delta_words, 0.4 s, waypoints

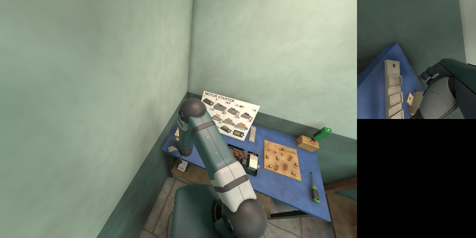R -6 905 482, 26 87 41, -83 -1 56, 71, tips 15 -11 123, 15 105 124, 6 44 75. Base. Camera 956, 0 78 63, 100 0 0

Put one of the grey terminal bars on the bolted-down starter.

R right 4 down 5 away 2 tipnear 4 cw 6 tipleft 3 close 22t500516500i499482497m500500500 B500500500
